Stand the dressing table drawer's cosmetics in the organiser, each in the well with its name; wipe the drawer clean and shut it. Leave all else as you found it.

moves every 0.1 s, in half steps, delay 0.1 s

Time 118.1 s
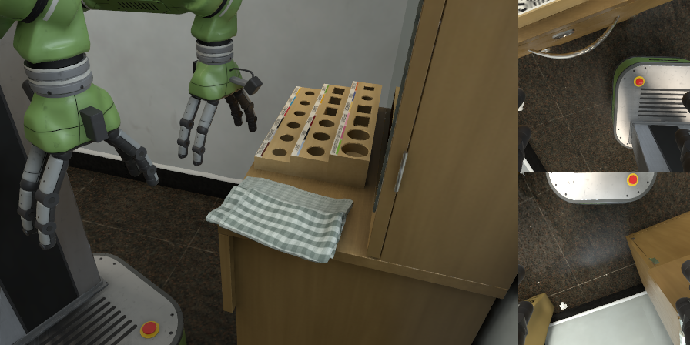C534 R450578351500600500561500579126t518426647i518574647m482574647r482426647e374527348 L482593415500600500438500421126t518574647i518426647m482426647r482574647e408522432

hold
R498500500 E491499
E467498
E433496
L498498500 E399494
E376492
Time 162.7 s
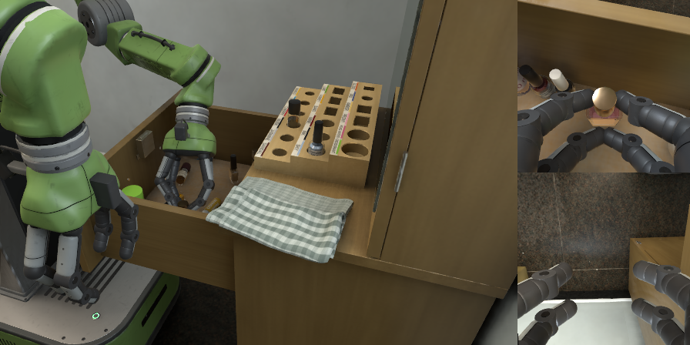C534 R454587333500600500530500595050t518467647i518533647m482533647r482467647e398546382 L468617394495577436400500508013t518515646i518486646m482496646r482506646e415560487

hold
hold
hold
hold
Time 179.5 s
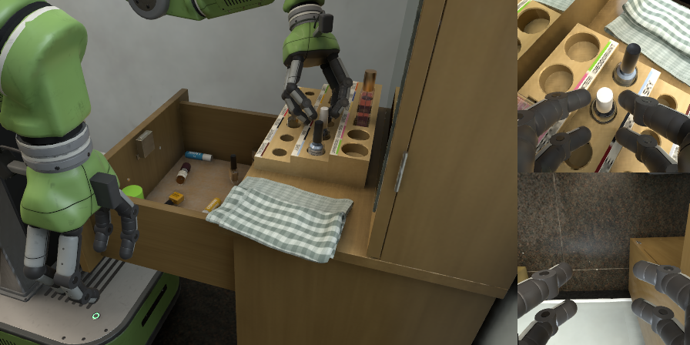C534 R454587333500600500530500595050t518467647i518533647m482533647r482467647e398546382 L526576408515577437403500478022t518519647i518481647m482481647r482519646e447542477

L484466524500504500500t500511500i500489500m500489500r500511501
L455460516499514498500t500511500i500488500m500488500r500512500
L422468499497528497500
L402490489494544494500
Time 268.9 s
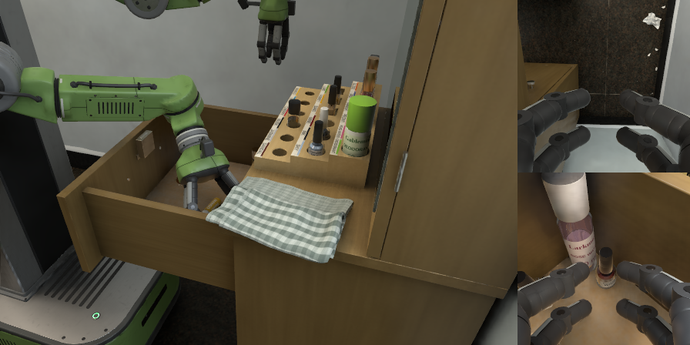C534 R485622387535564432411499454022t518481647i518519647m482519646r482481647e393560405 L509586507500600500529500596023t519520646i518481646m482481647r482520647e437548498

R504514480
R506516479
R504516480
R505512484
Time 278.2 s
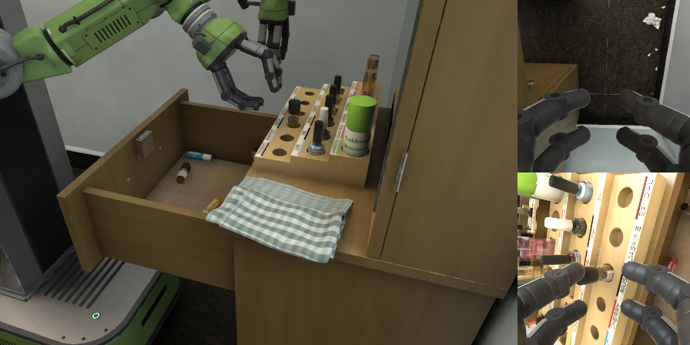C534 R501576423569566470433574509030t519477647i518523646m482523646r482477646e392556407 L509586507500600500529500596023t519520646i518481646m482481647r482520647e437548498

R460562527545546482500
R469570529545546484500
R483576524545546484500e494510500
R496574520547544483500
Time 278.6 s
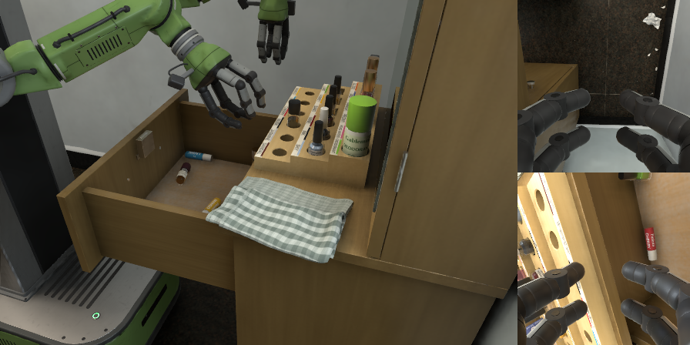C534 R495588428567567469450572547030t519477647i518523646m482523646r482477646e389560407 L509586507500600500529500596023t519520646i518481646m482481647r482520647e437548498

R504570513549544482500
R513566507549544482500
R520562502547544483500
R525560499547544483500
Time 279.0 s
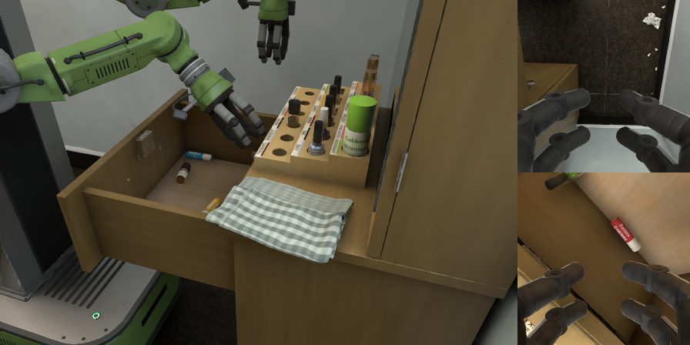C534 R497603431566569470479555581030t519477647i518523646m482523646r482477646e390562408 L509586507500600500529500596023t519520646i518481646m482481647r482520647e437547498

R531562492547544483500
R536564489546544486500
R543562484542540487500
R548558479534532489500
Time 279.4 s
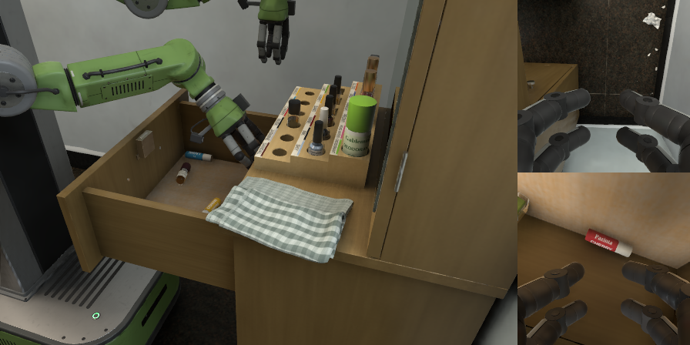C534 R505618429564572472516523596030t519477647i518523646m482523646r482477646e397564410 L509586507500600500529500596023t519520646i518481646m482481647r482520647e437547498

R541544479522520491500
R528526483511510494500
R512510490
R503502495
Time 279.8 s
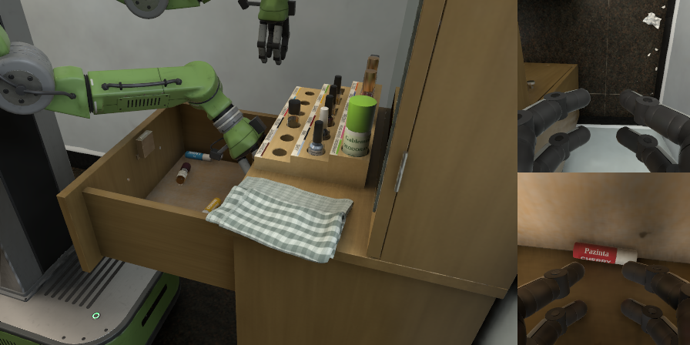C534 R512625426564572473526512596030t519477647i518523646m482523646r482477646e402563411 L509586507500600500529500596023t519520646i518481646m482481647r482520647e437547498

hold
hold
Rt500501500
Rt500510502i500496502m500497502r500503502
Rt500530501i500494506m500495506r500506506
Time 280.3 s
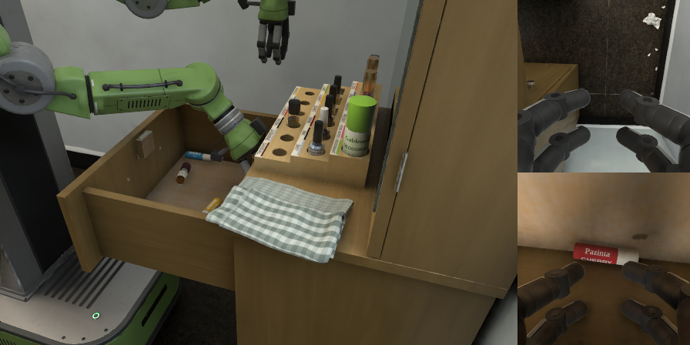C534 R512625426564572473526512596030t519478647i518523646m482523646r482477646e403563411 L509586507500600500529500596023t519520646i518481646m482481647r482520647e437547498

Rt500548493i500489508m500490508r500511508
Rt500551483i500487506m500488506r500513506
Rt500536483i500490503r500510503
hold
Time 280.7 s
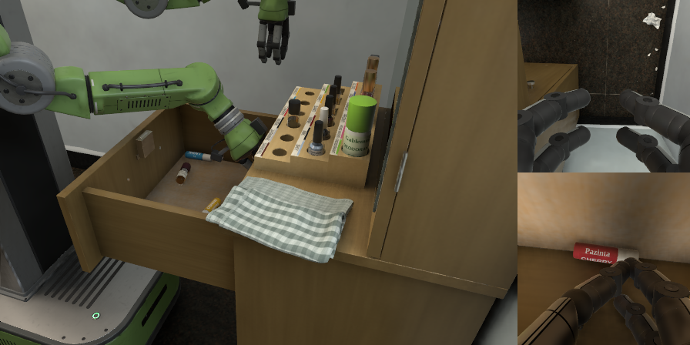C534 R512625426564572473526512596000t519519646i518527657m482515655r482486655e403563411 L509586507500600500529500596023t519520646i518481646m482481647r482520647e437547498

Rt500514490i500489499r500504500
Rt498509493i500480496m500496497r500505496
Rt493497499i500475484m500492485r500506484
Rt487486501i500479466m500496468r500505467
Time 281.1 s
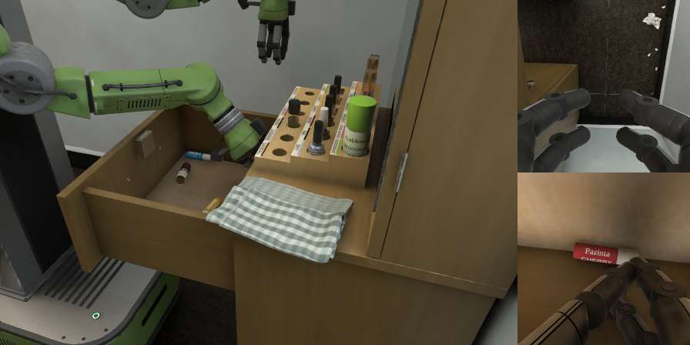C534 R512625426564572473526512596000t518520645i518529657m482507653r482493653e403563411 L509586507500600500529500596023t519520646i518481646m482481647r482520647e437547498

Rt484482500i500483456m500504459r500497459
Rt489482502i500486463m500506466r500495467
Rt495489500i500500481m500503484r500496484
Rt498495500i500505496m500504497r500495497
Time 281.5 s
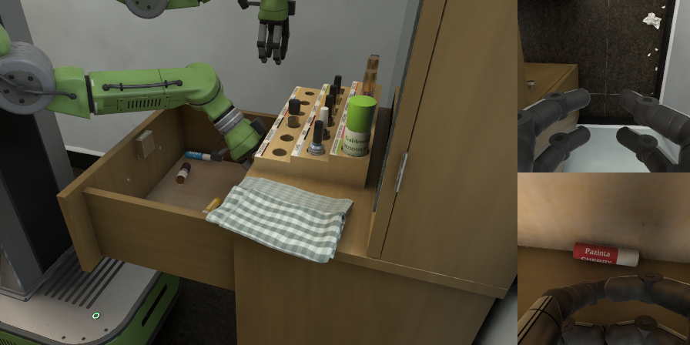C534 R512625426564572473526512596000t502502646i518509614m482509612r482492612e403563411 L509586507500600500529500596023t519520646i518481646m482481647r482520647e437547498

Ri500503497m500502497r500498497
R500500500t499501500i500501496
R509506495t499501501i500499497m500500497
R518516490
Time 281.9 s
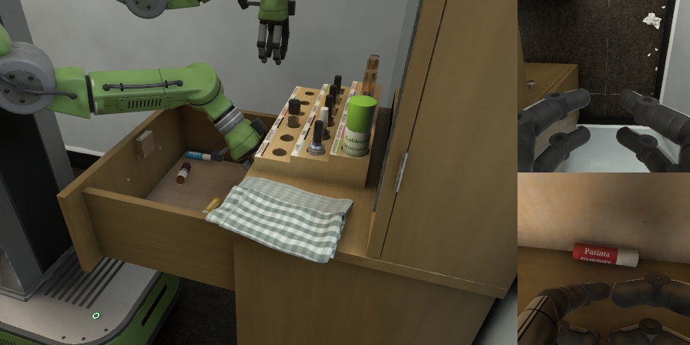C534 R512625426564572473526512596000t500499646i518512610m482511608r482489608e403563411 L509586507500600500529500596023t519520646i518481646m482481647r482520647e437547498

R524522488
R524524488t500501500i500499499
R516524491
R503520497
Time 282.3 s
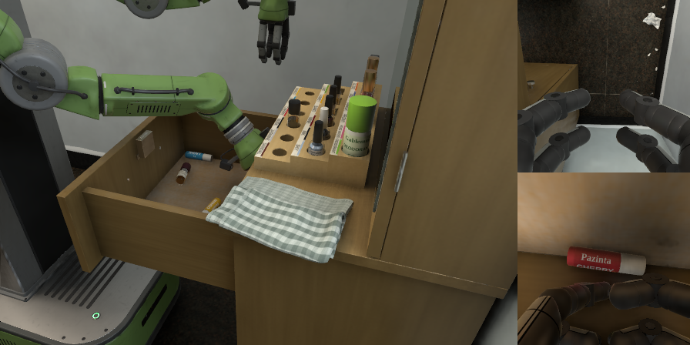C534 R517630423564572473526513596000t500501646i518512609m482511608r482489608e408562412 L509586507500600500529500596023t519520646i518481646m482481647r482520647e437547498

R485512505
R466504513t500498501
R451500518
R447498519
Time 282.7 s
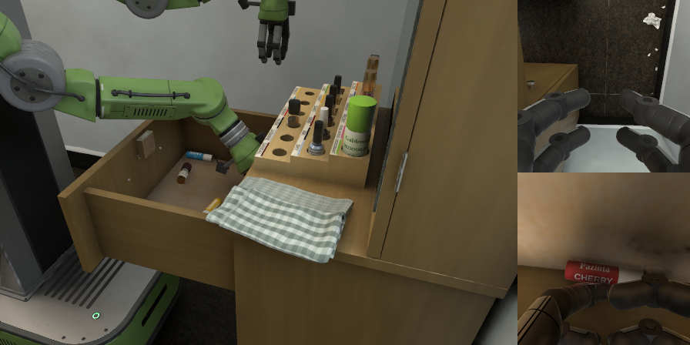C534 R513632425564572473526512596000t500500646i518511608m482511608r482489608e407563412 L509586507500600500529500596023t519520646i518481646m482481647r482520647e437547498

R460490513
R483478505t501499501
R507468496t500500501
R520468490
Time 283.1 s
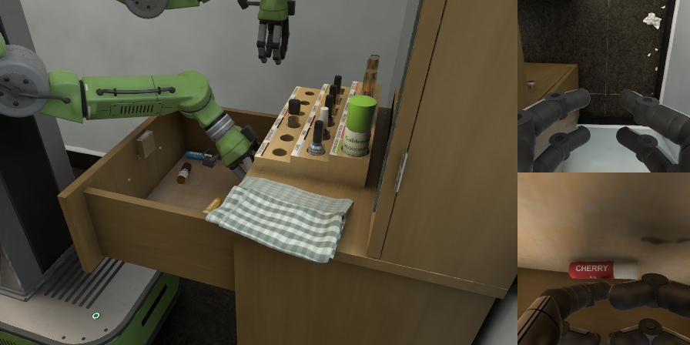C534 R507629427565572473526512596000t500500647i518511608m482511608r482489608e400564411 L509586507500600500529500596023t519520646i518481646m482481647r482520647e437547498

R522476489t500501500
R518482492
Rt500500499
hold
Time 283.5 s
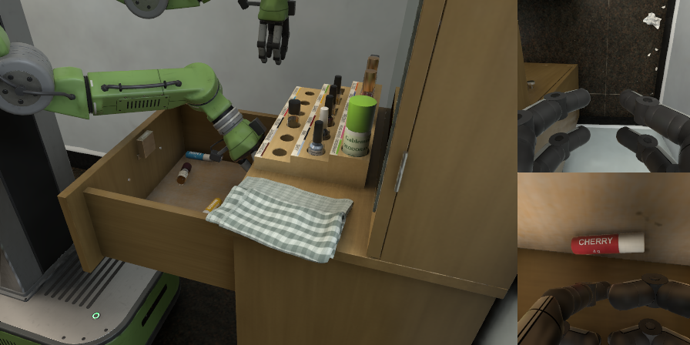C534 R512625425564572473526512596000t500500647i518511608m482511608r482489608e402563411 L509586507500600500529500596023t519520646i518481646m482481647r482520647e437547498

hold
R510514499
R519530500
R517538501
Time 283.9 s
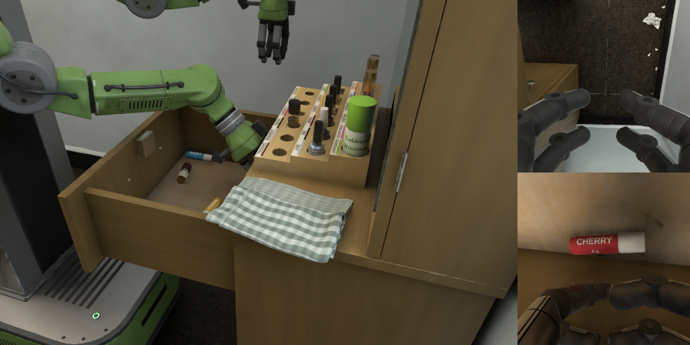C534 R513627425564572473526513596000t500500647i518511608m482511608r482489608e404563411 L509586507500600500529500596023t519520646i518481646m482481647r482520647e437547498

R504538501
R490528501
R477516505503498501500
R463504510504498505500
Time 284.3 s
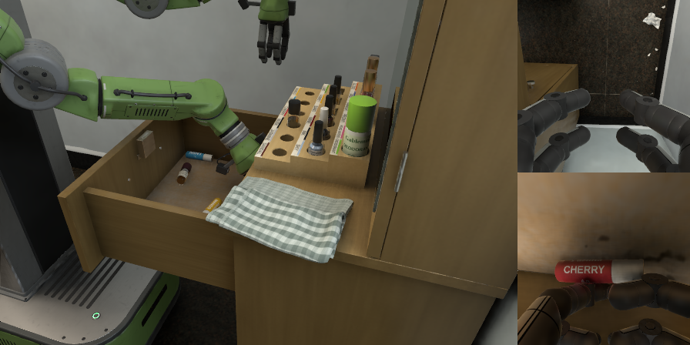C534 R513634426564572474526512596000t500500647i518511608m482511608r482489608e406563413 L509586507500600500529500596023t519520646i518481646m482481647r482520647e436547498

R449502512506500511500
R441502512507500515500
R439502513505500515500
R437500514505500515500
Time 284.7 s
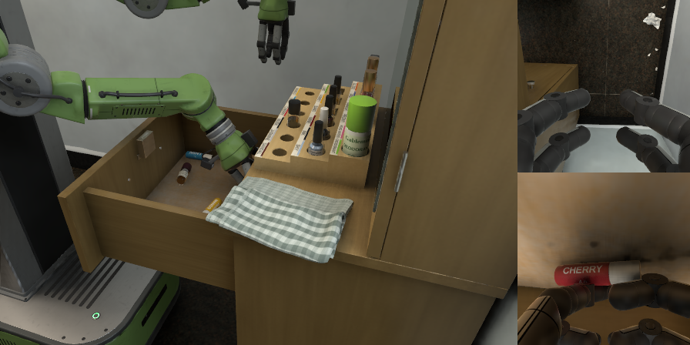C534 R504634429559577477524511596000t500500647i518511608m482511608r482489608e401564411 L509586507500600500529500596023t519520646i518481646m482481647r482520647e437547498

R442496514507502515500
R453480511506500513500t501501501
R464460505
R460440494501500504500
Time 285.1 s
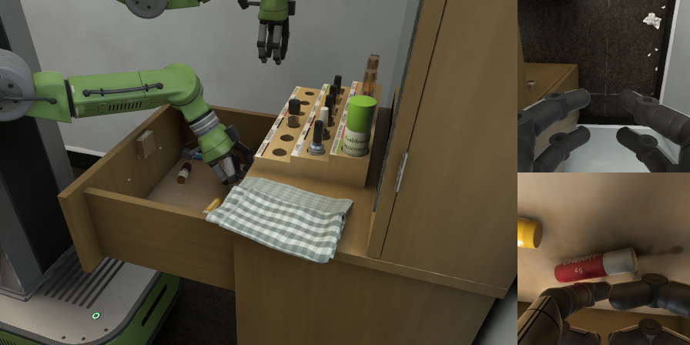C534 R493632431552583479523509597000t500500647i518511608m482511608r482489608e394565409 L509586507500600500529500596023t519520646i518481646m482481647r482520647e437547498

R455430485t500500499
R459440484
R470458486
R485478492
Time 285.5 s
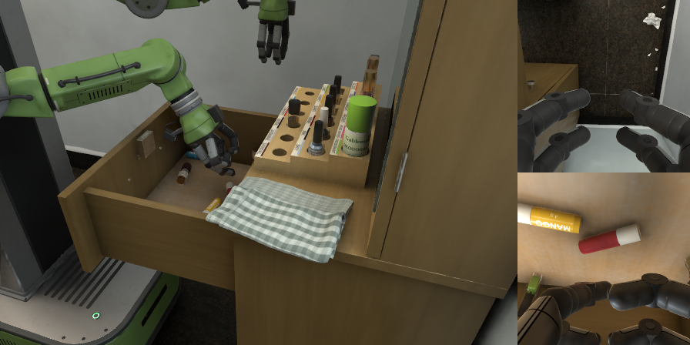C534 R485620429551584480523509597000t501501646i518511608m482511608r482489608e386565404 L509586507500600500529500596023t519520646i518481646m482481647r482520647e437547498

hold
hold
hold
hold
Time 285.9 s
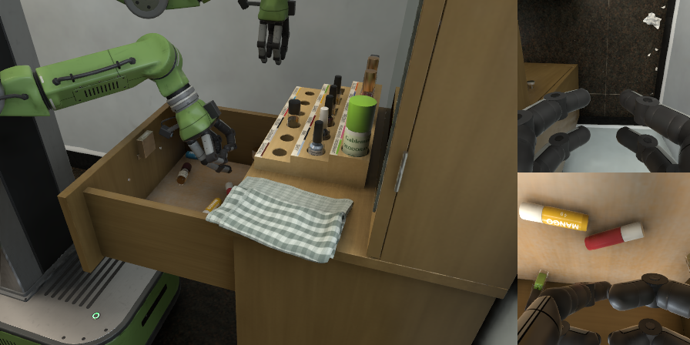C534 R484618428551584480524509597000t501500646i518511608m482511608r482489608e385565404 L509586507500600500529500596023t519520646i518481646m482481647r482520647e437547498

Rt500498501i500500502m500500502r500500502
Rt503485505i500505515m500505515r500495515
Rt507462508i500525534m500525534r500475534
Rt512445504i500550536m500550536r500450536
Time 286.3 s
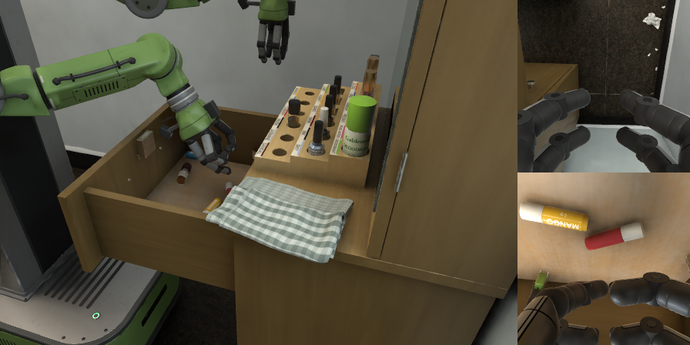C534 R484618428551584479524509597006t502492650i518514618m482514617r482486617e385565404 L509586507500600500529500596023t519520646i518481646m482481647r482520647e437547498

Rt514443496i500553523m500552523r500447523
Rt510462492i500536506m500536506
Rt506480493i500519498m500519498r500481498
Rt503493497
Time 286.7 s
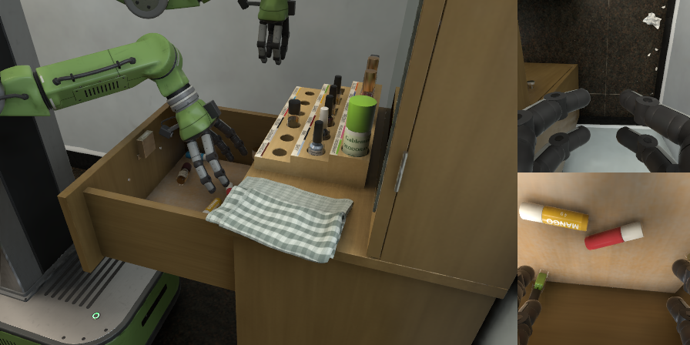C534 R484618428551584479524509597122t516430648i518568648m482568648r482431648e385565404 L509586507500600500529500596023t519520646i518481646m482481647r482520647e437547498

Rr500496499
R500492500 Lt500503500i500496500m500496500r500503500
R504474499
R505454490501500504500 L500498494502502499500r500503500
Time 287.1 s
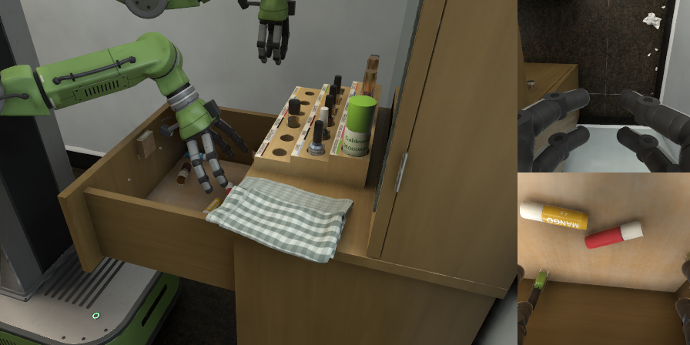C534 R484617428551584479523510597126t519426646i518574647m482573646r482426646e385565404 L509586507500600500529500596026t519521646i518479646m482479647r482521647e437547498

R499436463505502515500 L509502474504506499500
R492428435507504527500e510488499 L516506451510514499500e507496481
R487428418510504539500 L508510426522532497500
R485432412512506544500 L493510410531548499500
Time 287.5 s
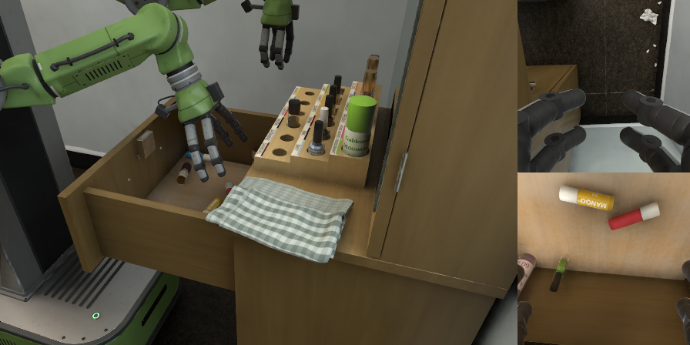C534 R483604420540590482523509597126t519426646i518574647m482574646r482426647e387563404 L512587501501600505536495593030t519523646i518477647m482477647r482523647e438547496

R486436408511506543500 L477510407535554499500
R485442406511506536500 L469510413537556503500
R486450404509504529500 L461510416535558506500
R487456399505504522500 L460512414535558510500
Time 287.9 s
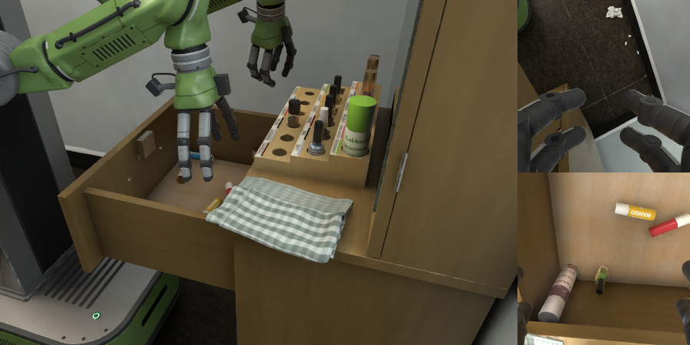C534 R480592401513599490524507597126t519426646i518574647m482574646r482426647e398556402 L507590483506595529569475568030t519523646i518477647m482477647r482523647e433551487

R487462397503504516500 L460514412533556513500
R486466395504504513500 L460518408532556515500
R485472393505502509500 L462522407531558518500
R485476393504502507500 L464528411527558519500
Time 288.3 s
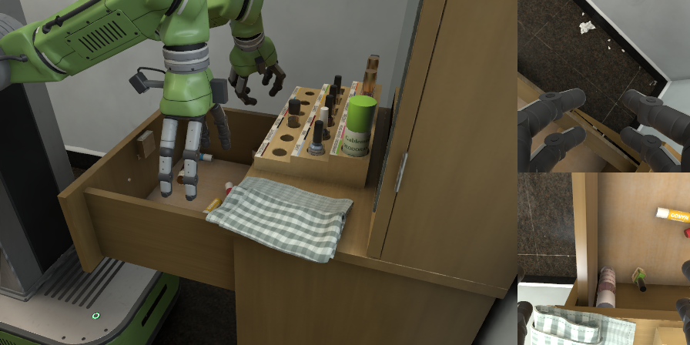C534 R477585380503600494526505597126t519426646i518574647m482574646r482426647e403548396 L500593465514587547592471527030t519523646i518477647m482477647r482523647e429553480

R483482394503504503500e512466465 L466536418525558519500
R480486395503504503500 L470546430525558519500
R473492395503504501500 L477560446524560522500
R468498397 L485574465519558521500
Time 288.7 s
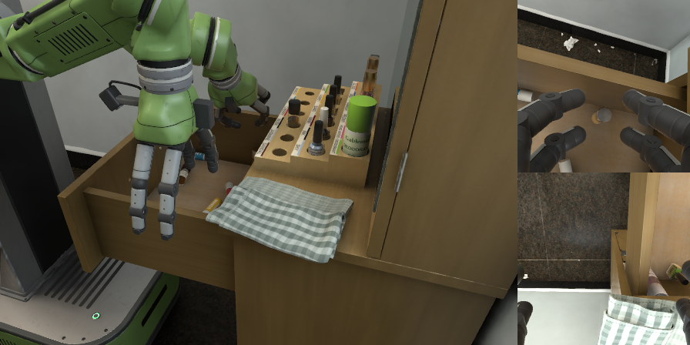C534 R474581358500600498527502596126t519426646i518574647m482574646r482426647e406541389 L494601449524579556597483481030t519523646i518477647m482477647r482523647e428555472

R457504402502502499500 L495584483514552519500
R446510414502504499500 L503582495511542513500
R437516432 L504564499506526506500
R436518451500502500500 L504540501501512504500
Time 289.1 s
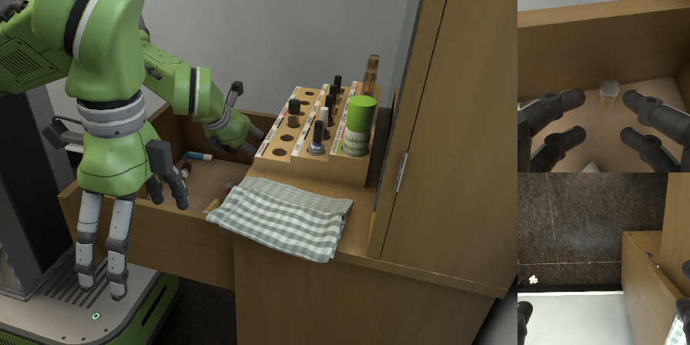C534 R463584336500600500530500595126t519426646i518574647m482574646r482426647e403541381 L493619445534576556585500448030t519523646i518477647m482477647r482523647e425560471

R447516473 L503518501498504501500
R464510486
hold
hold
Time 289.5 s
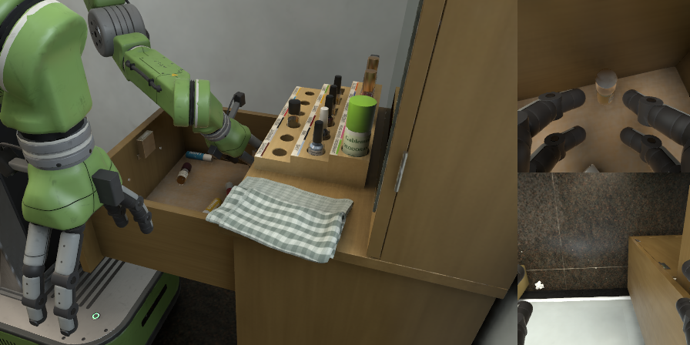C534 R455586332500600500530499595126t519426646i518574647m482574646r482426647e399543381 L494621445535576555584500446030t519523646i518477647m482477647r482523647e425561471

hold
hold
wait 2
R497498505 L501500502
L501500504
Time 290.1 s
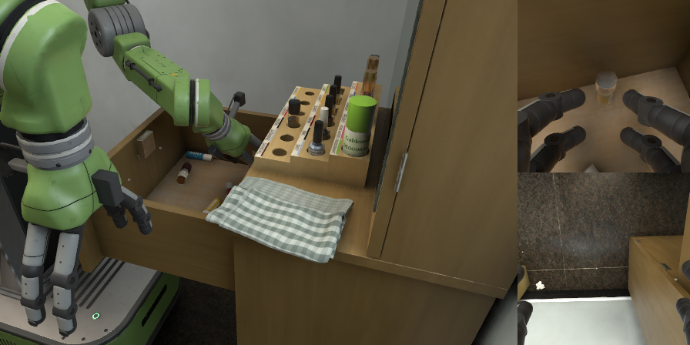C534 R455586332500600500530500595126t519426646i518574647m482574646r482426647e399543382 L494621445535577554584500446030t519523646i518477647m482477647r482523647e425561471

hold
hold
hold
L502506508
L509512514
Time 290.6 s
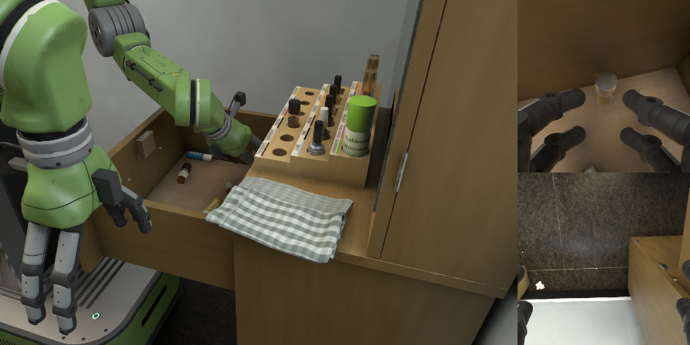C534 R455586333500600500530500595126t519426646i518574647m482574646r482426647e399543382 L494621445534577554584500446030t519523646i518477647m482477647r482523647e425561471

L512518517
L512518517
L510518518
L509516514498500501500
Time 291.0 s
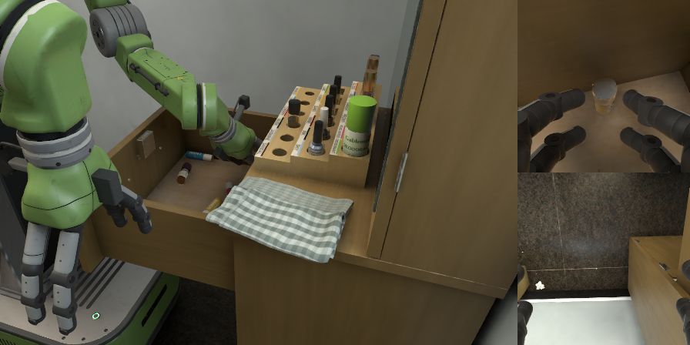C534 R455586333500600500530500595126t519426646i518574647m482574646r482426647e399543382 L496625448534577555585500447030t519523646i518477647m482477647r482523647e426561472

L505510509
hold
hold
L498498501
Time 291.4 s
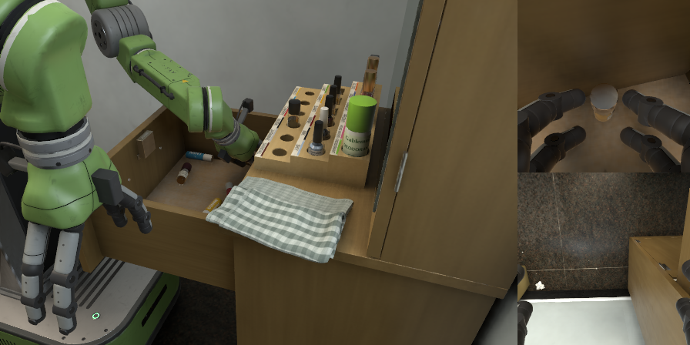C534 R455586333500600500530500595126t519426646i518574647m482574646r482426647e399543382 L498627450534577554585500447030t519523646i518477647m482477647r482523647e427561472

Lt500498500i500503500m500503500r500497500
Lt500495500i500505500m500505500r500495500
Lm500505500r500495500
Lt500495500i500505500m500505500r500495500
Lt500495500i500505500m500505500r500495500
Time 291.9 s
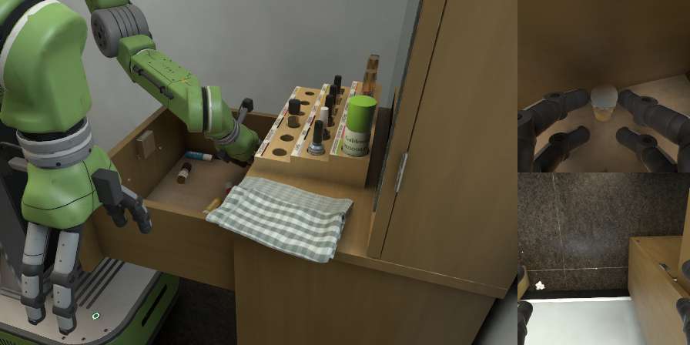C534 R455586333500600500530500595126t519426646i518574647m482574646r482426647e399543382 L497627450534577554585500447021t519518646i518481647m482481647r482519647e426562472

Lt500495500i500505500m500505500r500495500
Lt500501500i500500499m500505500r500495500
Lm500505500r500495500
Lm500505500r500495500
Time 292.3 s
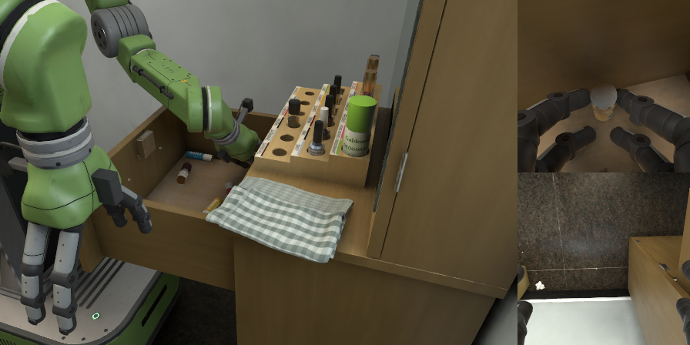C534 R455586333500600500530500595126t519426646i518574647m482574646r482426647e399543382 L497627450534577554585500447019t519517647i518482647m482487647r482513647e426561472

Lm500505500r500495500
Li500499501m500505500r500494500
Lm500505500r500494500
Lt500495498i500505498m500506497r500494497
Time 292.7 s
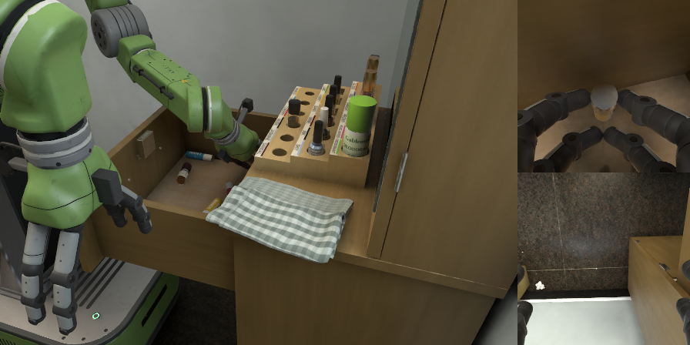C534 R455586333500600500530500595126t519426646i518574647m482574646r482426647e399543382 L497627450534577554585500447021t519518647i518481647m482492647r482507647e426562472

Lt500487496i500517494m500516492r500485492
Lt500500501i500501500m500503499r500498499
Lt500496498i500508497m500509496r500490496
Lt500488494i500519492m500519490r500480490
